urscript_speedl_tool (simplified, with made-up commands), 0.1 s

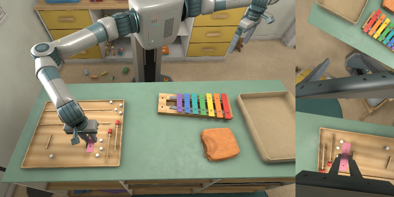R -286 796 311, 0 100 -1, -100 0 -1, 29. L 508 631 800, 0 100 0, -79 0 -61, 128. Base. Camera 1658, -1 82 57, 100 1 0

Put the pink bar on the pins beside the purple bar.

right: speedl(in_tool([-0.110, -0.191, -0.025, 0.00, 0.00, 0.00]), a=5)
right: rq_move(213)
left: speedl(in_tool([0.000, 0.000, 0.000, 0.00, 0.00, 0.00]), a=5)
left: rq_move(0)
set_base([0.000, 0.000, 0.00])
